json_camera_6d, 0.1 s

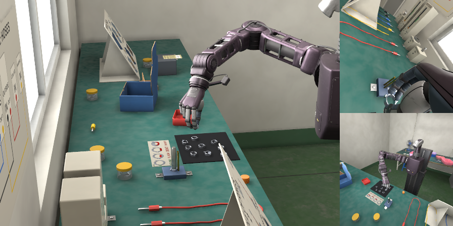R 79 37 1756, 0 94 35, -48 31 -82, 14, tips 12 23 105, 20 50 106, 5 49 105, -9 34 50, -18 34 45. Base. Camera 819, -2 -93 -37
{"arm": {"position": [0.079, 0.037, 1.756], "rotation": [0.875, 0.165, -0.455, -0.484, 0.308, -0.819], "gripper": 0.014, "thumb": [0.012, 0.023, 0.105], "index": [0.020, 0.050, 0.106], "middle": [0.005, 0.049, 0.105], "ring": [-0.009, 0.034, 0.050], "little": [-0.018, 0.034, 0.045]}, "base": [0.000, 0.000, 0.000]}

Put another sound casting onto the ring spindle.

{"arm": {"position": [0.049, 0.053, 1.719], "rotation": [0.988, 0.041, -0.150, -0.155, 0.351, -0.923], "gripper": 0.000, "thumb": [0.013, 0.032, 0.103], "index": [0.019, 0.045, 0.104], "middle": [0.005, 0.045, 0.104], "ring": [-0.009, 0.035, 0.050], "little": [-0.018, 0.034, 0.045]}, "base": [0.000, 0.000, 0.000]}
